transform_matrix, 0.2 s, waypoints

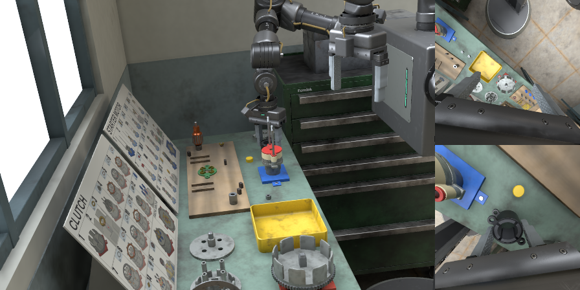R 440 -239 844, 0 0 -100, 75 -66 0, 57. L 320 271 1160, 0 0 -100, -47 88 0, 110. Base. Camera 638 1266 1490, -2 -92 -39, -99 6 -10
right matrix: 0.660 0.751 -0.003 0.440 0.751 -0.660 -0.005 -0.239 -0.005 0.001 -1.000 0.844; gripper: 0.057
left matrix: -0.882 -0.471 -0.001 0.320 -0.471 0.882 -0.002 0.271 0.002 -0.001 -1.000 1.160; gripper: 0.110
base: 0.000 0.000 0.000

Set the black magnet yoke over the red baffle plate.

right matrix: 0.658 0.753 -0.004 0.440 0.753 -0.658 0.001 -0.239 -0.002 -0.004 -1.000 0.848; gripper: 0.047
left matrix: -0.883 -0.470 0.000 0.320 -0.470 0.883 0.001 0.271 -0.001 0.001 -1.000 1.160
